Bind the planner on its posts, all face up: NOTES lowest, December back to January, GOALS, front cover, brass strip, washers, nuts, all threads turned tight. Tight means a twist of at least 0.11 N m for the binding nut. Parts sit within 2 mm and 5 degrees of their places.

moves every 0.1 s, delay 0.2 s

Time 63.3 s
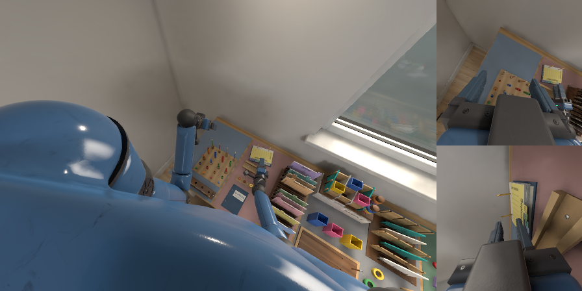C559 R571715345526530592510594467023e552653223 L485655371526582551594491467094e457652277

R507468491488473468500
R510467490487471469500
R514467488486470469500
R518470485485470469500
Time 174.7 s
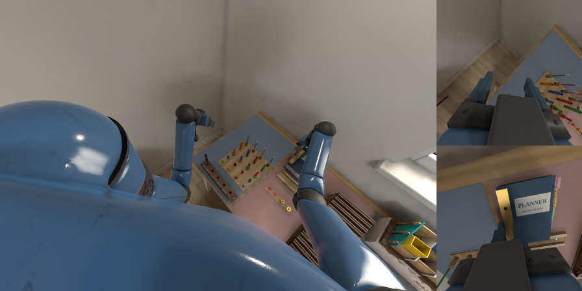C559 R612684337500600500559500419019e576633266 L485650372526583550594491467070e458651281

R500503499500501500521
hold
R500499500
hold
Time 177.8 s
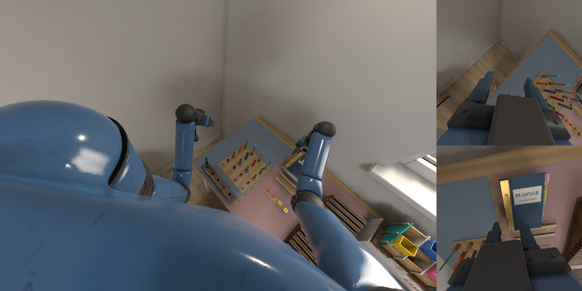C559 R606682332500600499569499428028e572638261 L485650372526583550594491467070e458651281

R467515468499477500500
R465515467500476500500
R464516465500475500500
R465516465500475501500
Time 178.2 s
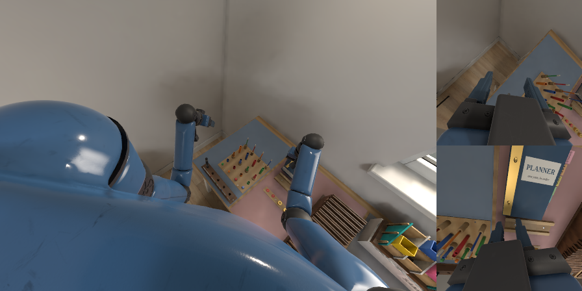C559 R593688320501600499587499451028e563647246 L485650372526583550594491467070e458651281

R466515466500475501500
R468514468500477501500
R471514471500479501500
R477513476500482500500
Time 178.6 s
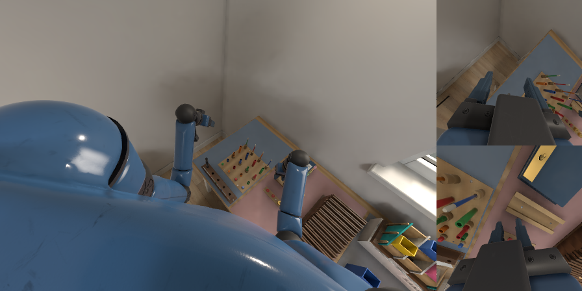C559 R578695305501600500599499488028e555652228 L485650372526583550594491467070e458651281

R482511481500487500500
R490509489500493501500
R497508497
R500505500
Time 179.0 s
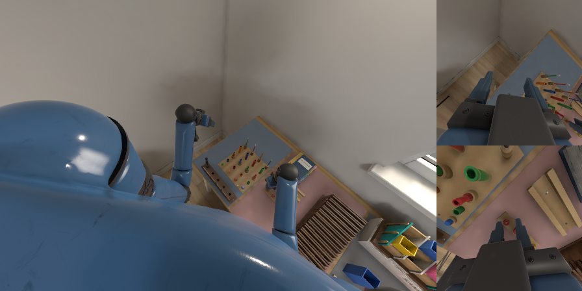C559 R568700296501600500599499512028e552653218 L485650372526583550594491467070e458651281

hold
R500500500
hold
hold
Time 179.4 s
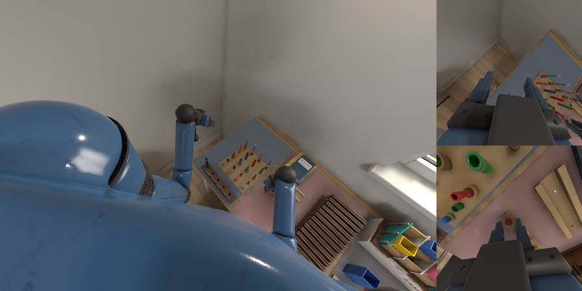C559 R568702296500600500599500512028e551653218 L485650372526583550594491467070e458651281

R500503500
R499507500
R499508499
R500506500
R500504500
R500502500
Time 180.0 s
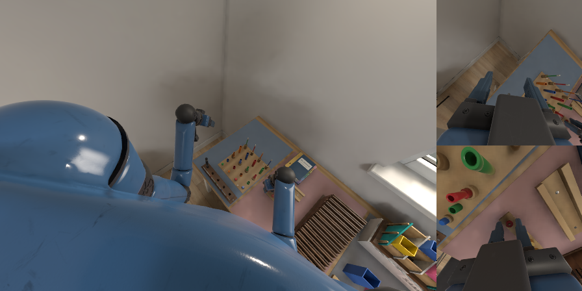C559 R567705295500600500599500512028e551653218 L485650372526583550594491467070e458651281

hold
hold
R500500500500500500480
hold
hold
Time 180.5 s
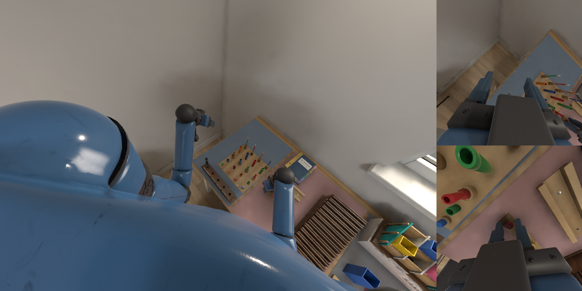C559 R567706295500600500599500512028e551653218 L485650372526583550594491467070e458651281

hold
hold
hold
R500498500
R500495500
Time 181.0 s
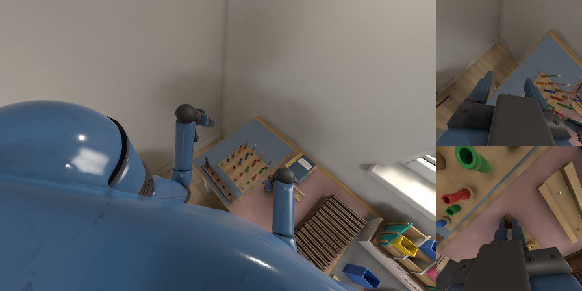C559 R568706295500600500599500512015e551653218 L485650372526583550594491467070e458651281

R500490500
R500486499
R504484504500499500500
R511483512500497500500
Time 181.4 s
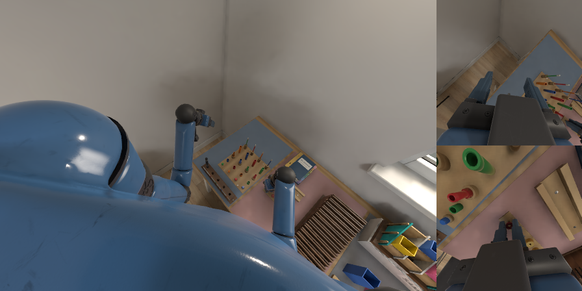C559 R568702295500600500599500512015e551653218 L485650372526583550594491467070e458651281

R518484520500496499500
R524485526499495499500
R529485530499493500500
R533485533499492500500
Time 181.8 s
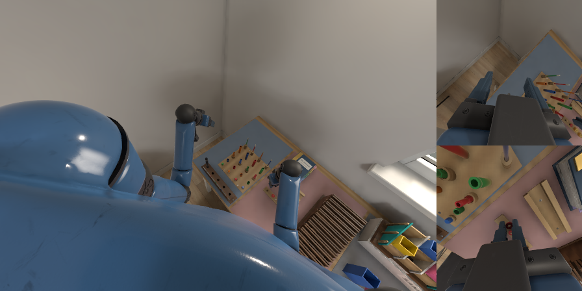C559 R575695303500600499598500518015e554652228 L485650372526583550594491467070e458651281

R535486534499491500500
R536487536500490500500
R537489536500489500500
R538491535500489500500
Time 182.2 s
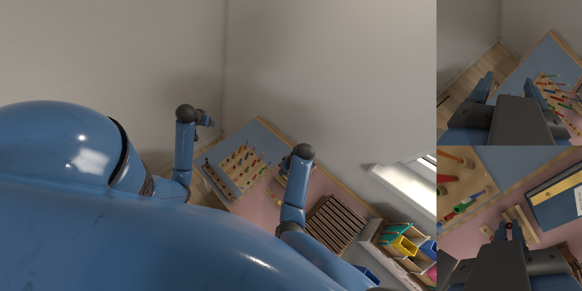C559 R591689318500600498595501531015e563647246 L485650372526583550594491467070e458651281

R537493534500489500500
R536496532501489500500
R533500528501490500500
R530503524501491500500
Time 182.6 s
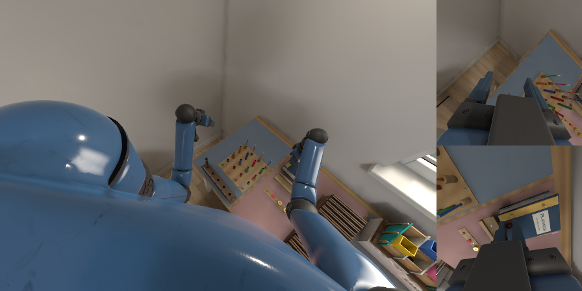C559 R607686333499600497588502547015e573637262 L485650372526583550594491467070e458651281

R526505520502493499500
R521506517503494499500
R514507510502496499500
R506507504
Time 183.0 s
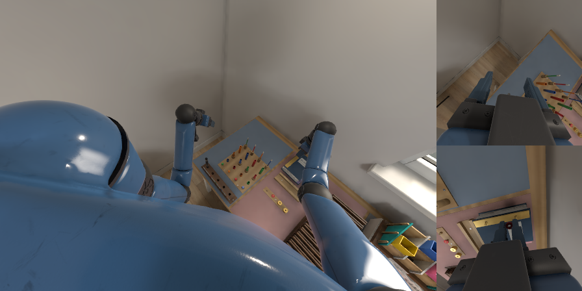C559 R620688342500600500582501558015e581627272 L485650372526583550594491467070e458651281

R500506501
R499504500
hold
R500501500
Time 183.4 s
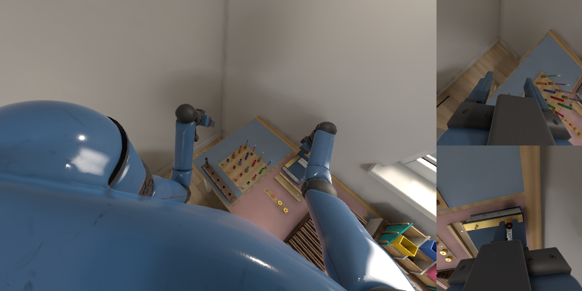C559 R621691343500600500581500558015e582625273 L485650372526583550594491467070e458651281

hold
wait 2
R499501499
R499503498
R499505499
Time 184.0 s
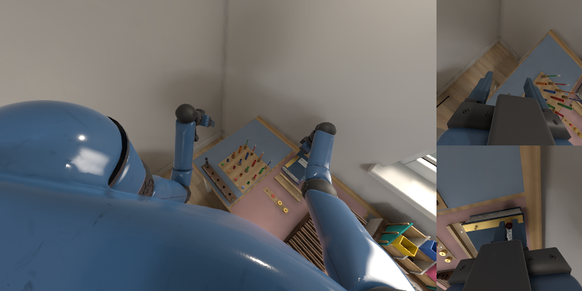C559 R621691343500600500581500558015e582626273 L485650372526583550594491467070e458651281

R500506500
R500507500
R500507500
R500504500
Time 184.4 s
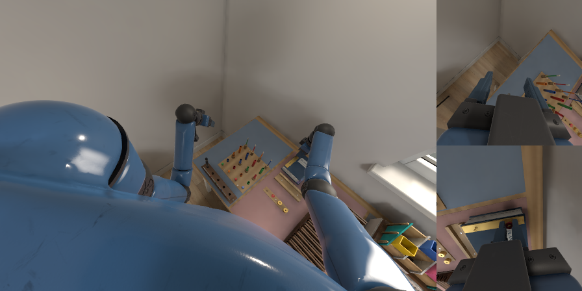C559 R621694343500600500581500558015e582625273 L485650372526583550594491467070e458651281

R500501500500500500513
hold
hold
hold
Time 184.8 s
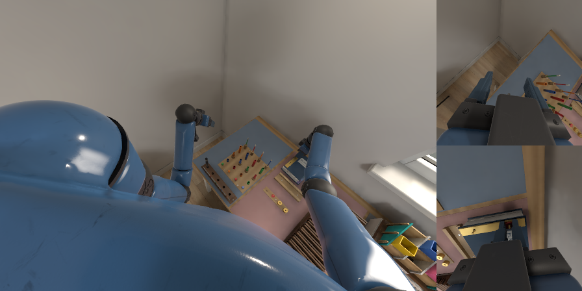C559 R621695343500600500581500558015e582625273 L485650372526583550594491467070e458651281

hold
hold
hold
R500497499
R500493499
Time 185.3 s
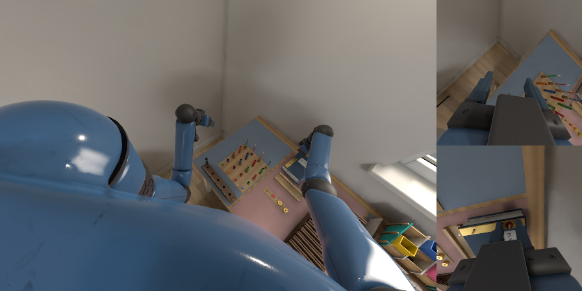C559 R621695343500600500581500558028e582625273 L485650372526583550594491467070e458651281

R500488500
R499484499
R494483493500499500500
R489485486499498500500
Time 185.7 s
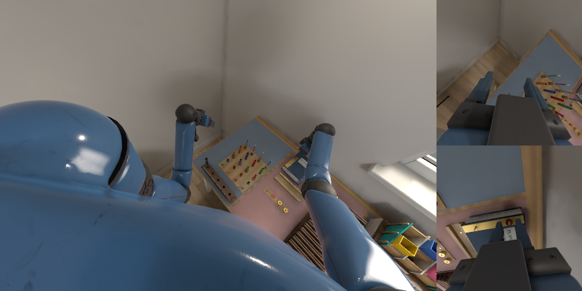C559 R621690342500600500581500558028e582626272 L485650372526583550594491467070e458651281

R484489479499497500500
R479494473499497500500
R474500468499496500500
R471503465500495500500
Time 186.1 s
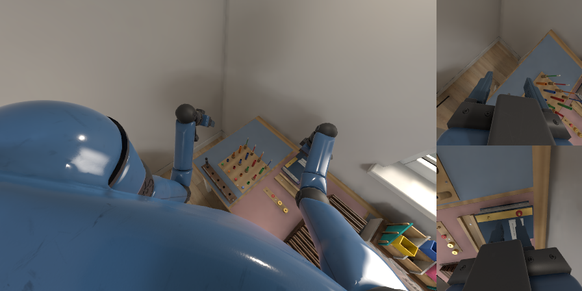C559 R614685334500600499579500561028e576635264 L485650372526583550594491467070e458651281

R469506461500495500500
R467509460500495500500
R466512459500495500500
R466514459500494500500
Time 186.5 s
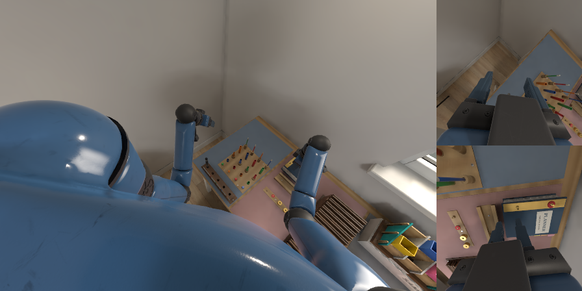C559 R600688318501600500574499567028e566646247 L485650372526583550594491467070e458651281

R466515460499493500500
R468515461499494501500
R471515464500494501500
R473515468500494501500
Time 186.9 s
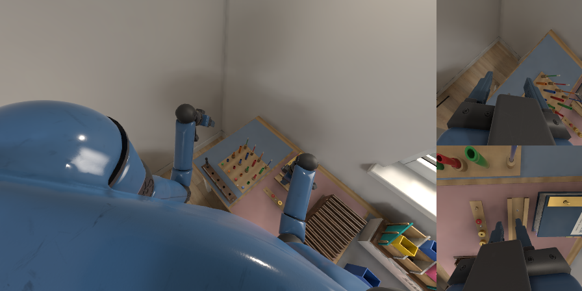C559 R583695299501600500567499575028e556652228 L485650372526583550594491467070e458651281

R477514473500495501500
R483512479500496501500
R491510489
R497508497
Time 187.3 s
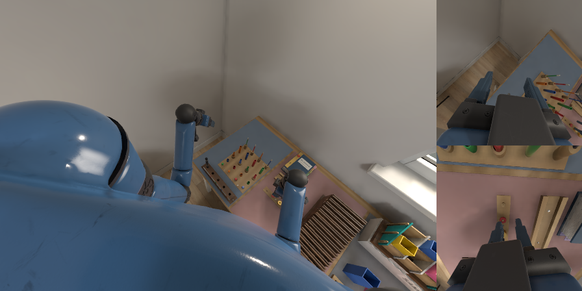C559 R574700289500600500562500579028e550653213 L485650372526583550594491467070e458651281

hold
R500502500
hold
hold
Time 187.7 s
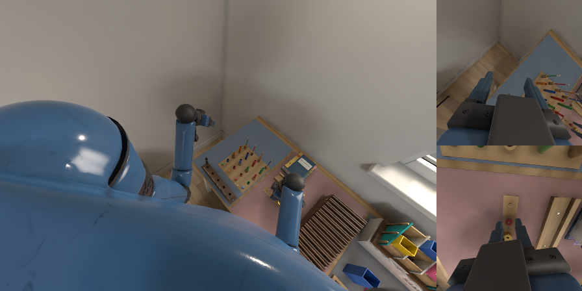C559 R573702288500600500561500579028e550653212 L485650372526583550594491467070e458651281

R500499500
hold
R500500501
R499503500
R499507499
R499508499
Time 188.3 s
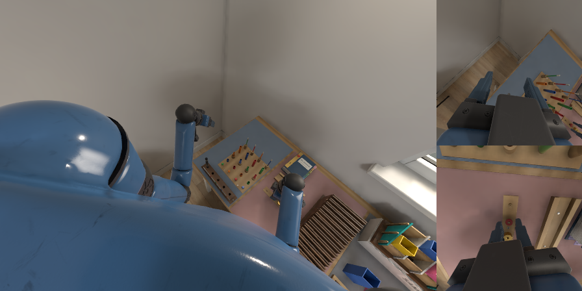C559 R573703288500600500561500579028e550653212 L485650372526583550594491467070e458651281

R500506499
R500504500
R500502500
hold
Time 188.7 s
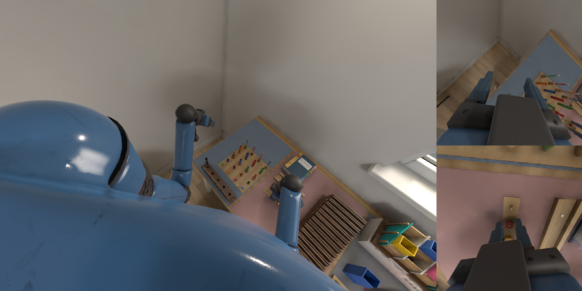C559 R573706288500600500561500579028e550653212 L485650372526583550594491467070e458651281

R500500500500500500480
hold
hold
hold
hold
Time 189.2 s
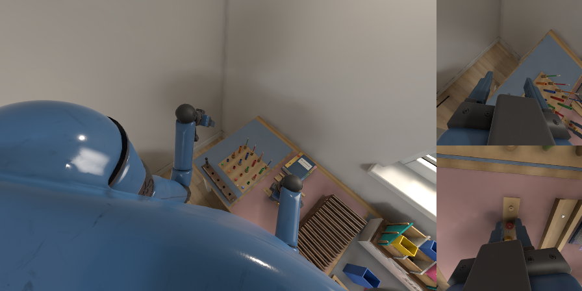C559 R573706288500600500561500579016e550653212 L485650372526583550594491467070e458651281

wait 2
R500497499
R500493499
R500488500
R501484502
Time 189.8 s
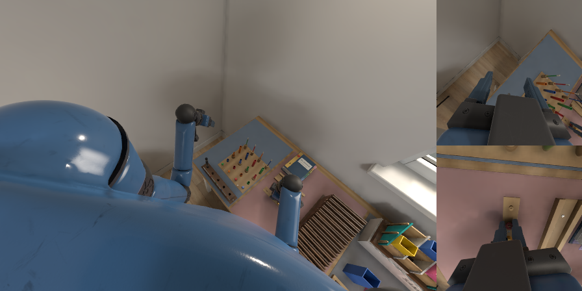C559 R573705288500600500561500579015e550653211 L485650372526583550594491467070e458651281

R505484508500502500500
R510485516500503500500
R515486524500505500500
R519486529500506499500
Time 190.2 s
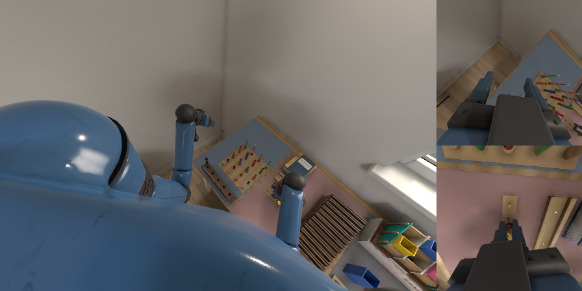C559 R575699290500600500563500578015e551653216 L485650372526583550594491467070e458651281

R522487532500506499500
R523488535500506500500
R524489536500507500500
R525490536500507500500
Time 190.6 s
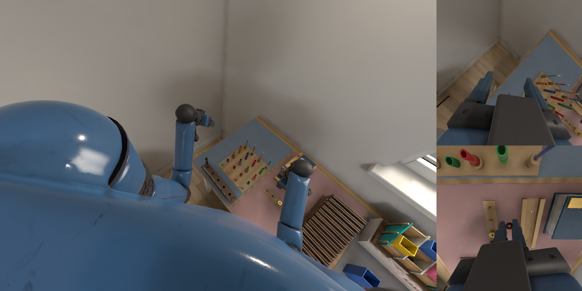C559 R584693303500600500569500572015e557651232 L485650372526583550594491467070e458651281

R524491536500506500500
R523492534500506500500
R522494531500506500500
R520497528501505500500
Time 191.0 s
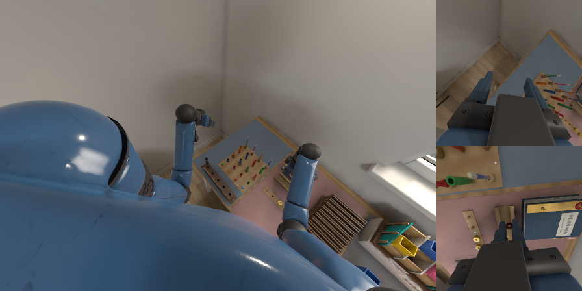C559 R595689319500600499576501565015e565646249 L485650372526583550594491467070e458651281

R517501522501504499500
R513505516501503499500
R507506508500502500500
R502506502
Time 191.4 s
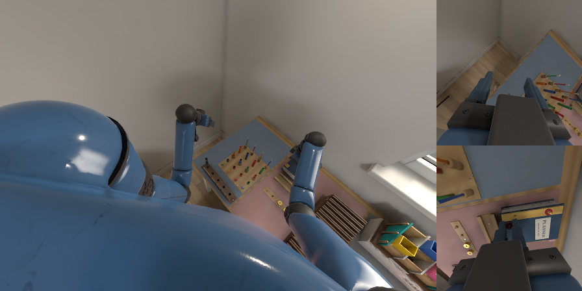C559 R603689330500600500581500559015e571640258 L485650372526583550594491467070e458651281

R500505500
R499503500
hold
R500500500
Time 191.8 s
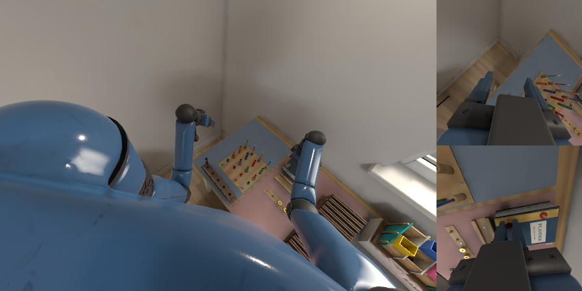C559 R604691331500600500581500558015e571639259 L485650372526583550594491467070e458651281

hold
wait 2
R500501499
R500503499
R500506499
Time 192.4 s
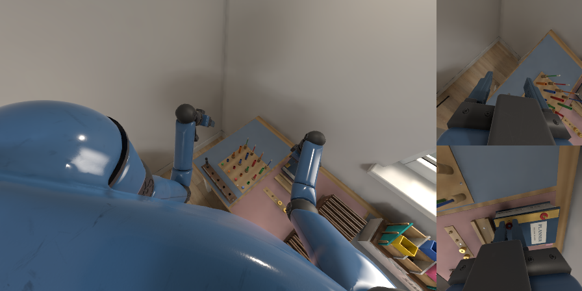C559 R604692331500600500581500558015e571639259 L485650372526583550594491467070e458651281

R500507499
R500507500
R500506500
R500503500
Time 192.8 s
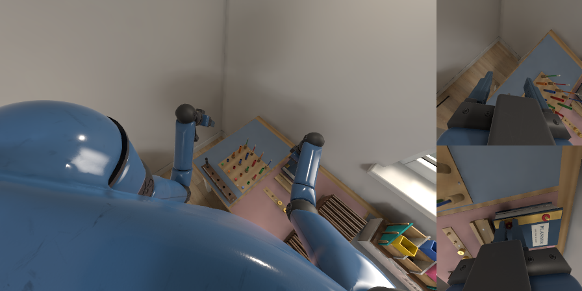C559 R605695331500600500581500558015e571640259 L485650372526583550594491467070e458651281

R500501500501500500513
hold
hold
hold
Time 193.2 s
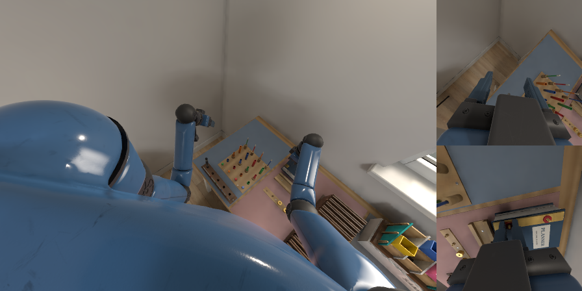C559 R605695331500600500581500558015e571640258 L485650372526583550594491467070e458651281

hold
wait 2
R500497499
R500493499
R500488500
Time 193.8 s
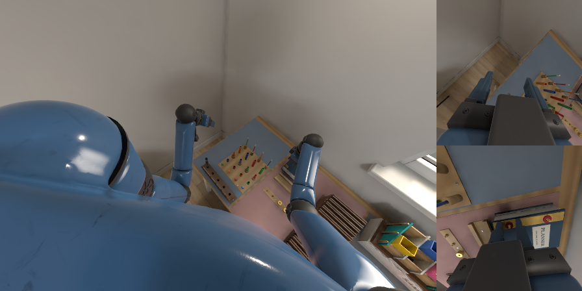C559 R605695331500600500581500558028e571640258 L485650372526583550594491467070e458651281

R500484499500499500504
R498483493500497499500
R494485485500495499500
R490491477501493500500
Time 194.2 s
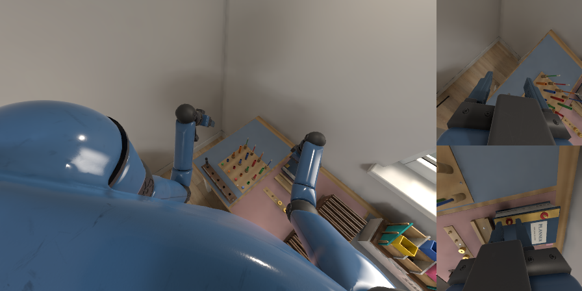C559 R605690330500600501581500559028e570640257 L485650372526583550594491467070e458651281

R487497469501491500500
R485503463500489499500
R483506460500487499500
R481510458500487500500
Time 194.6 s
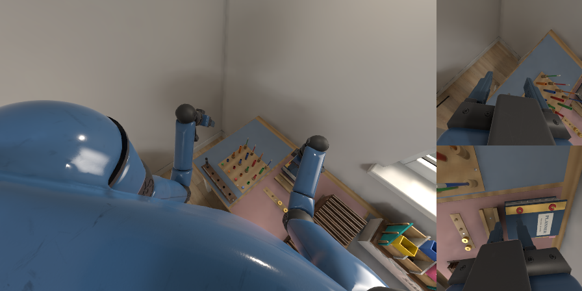C559 R599687317501600502571498570032e565647246 L485650372526583550594491467070e458651281

R480512457499487501500
R480513456499487500500
R481514457499488500500
R482514460499488501500
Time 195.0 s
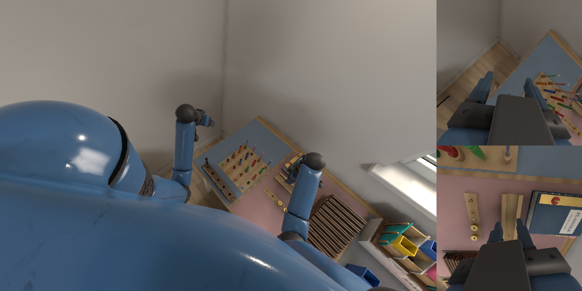C559 R591691301501600502558498582032e556652227 L485650372526583550594491467070e458651281

R483514463499489501500
R486513469499492500500
R489512476499494500500
R494510487499496500500
